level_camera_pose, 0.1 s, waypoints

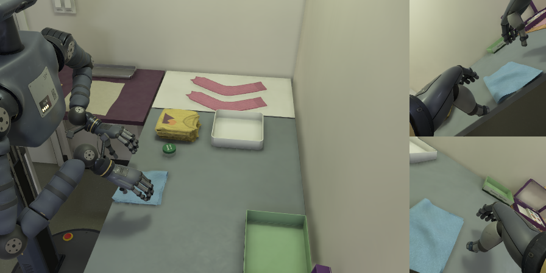R -217 948 948, 16 98 13, 98 -14 -15, 72, tips 15 3 124, 21 90 125, 4 90 125, -13 91 122, -27 91 109. L -297 963 1163, 47 86 -19, -83 50 23, 76, tips 15 -1 124, 21 -92 126, 4 -92 125, -13 -93 121, -28 -94 108. Base. Camera 1042, 1 60 80, 100 -1 0
R446737487516598513598486485072t500500500i500500500m500500500r500500500l500500500 L426741541547586481417550523076t500500500i500500500m500500500r500500500l500500500 B500500500

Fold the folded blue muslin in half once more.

R446735475520597515598482489072t500501500l500502500 L425744531544588483415547524076r500501500 B499500500
